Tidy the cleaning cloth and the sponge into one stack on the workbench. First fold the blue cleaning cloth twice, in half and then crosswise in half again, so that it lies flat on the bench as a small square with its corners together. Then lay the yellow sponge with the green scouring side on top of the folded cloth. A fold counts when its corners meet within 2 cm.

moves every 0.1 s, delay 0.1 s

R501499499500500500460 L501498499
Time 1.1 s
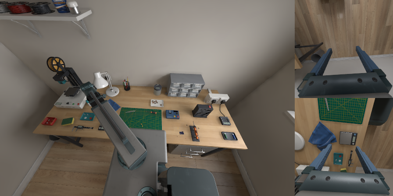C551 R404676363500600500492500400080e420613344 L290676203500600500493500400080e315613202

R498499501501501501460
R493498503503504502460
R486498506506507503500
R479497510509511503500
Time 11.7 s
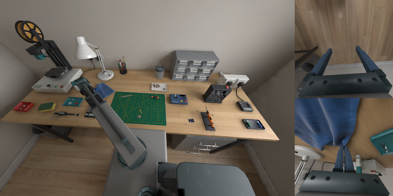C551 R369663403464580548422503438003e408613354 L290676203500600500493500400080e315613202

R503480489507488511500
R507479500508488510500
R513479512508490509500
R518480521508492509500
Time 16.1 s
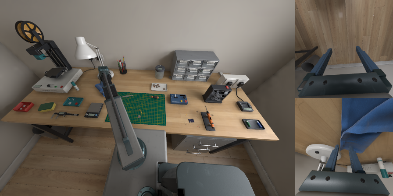C551 R393666433460584536432500426032e428613387 L290676203500600500493500400080e315613202

R501485497508504507500
R500479491511510509500
R500477484512516510500
R499480477509521508500
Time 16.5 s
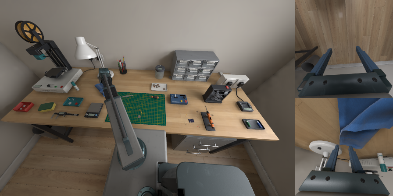C551 R393660430456574551425501434032e430613373 L290676203500600500493500400080e315613202

R499486472506524505500
R498491471504526503500
R498495471502527502500
R499497472501528501500
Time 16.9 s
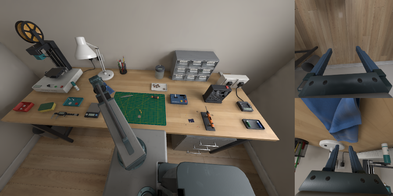C551 R392655419474567570406500465032e420613353 L290676203500600500493500400080e315613202

R500498473500528500500
R500500473500528500500
R500501473499528501500
R500503474497527501500
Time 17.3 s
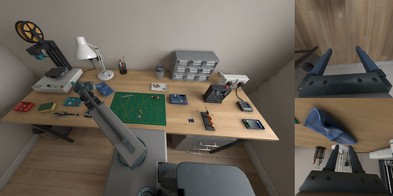C551 R391655407505567574400500506032e404613342 L290676203500600500493500400080e315613202

R500505476496524501500
R500505482497518501500
R500503489498511501500
R501501495499505500500
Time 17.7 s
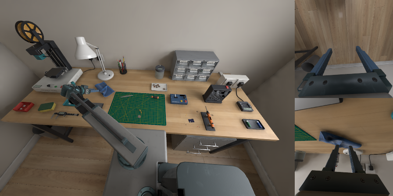C551 R391657398526570566407500537032e393613341 L290676203500600500493500400080e315613202

hold
R500499500500500500500
hold
hold
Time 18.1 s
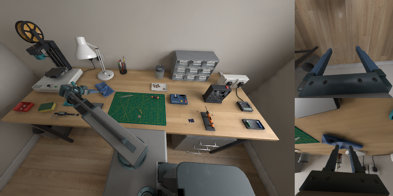C551 R390658397528571565408500539032e393613341 L290676203500600500493500400080e315613202

R502500500497498496503
R503502501494495490500
R504503502490492485500
R505504502487489483500
